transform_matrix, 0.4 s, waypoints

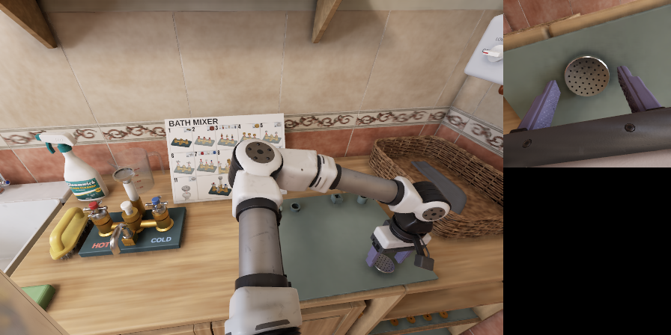R 698 -126 918, 0 0 -100, -56 83 0, 73. Base. Head 28 37. Camera 247 41 1473, 70 37 -61, 47 -88 0
matrix: -0.825 -0.565 0.002 0.698 -0.565 0.825 0.001 -0.126 -0.003 0.000 -1.000 0.918; gripper: 0.073
base: 0.000 0.000 0.000
head: 0.487 0.651

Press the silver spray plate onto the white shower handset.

matrix: -0.825 -0.565 0.003 0.698 -0.565 0.825 0.001 -0.126 -0.003 -0.001 -1.000 0.908
head: 0.486 0.651
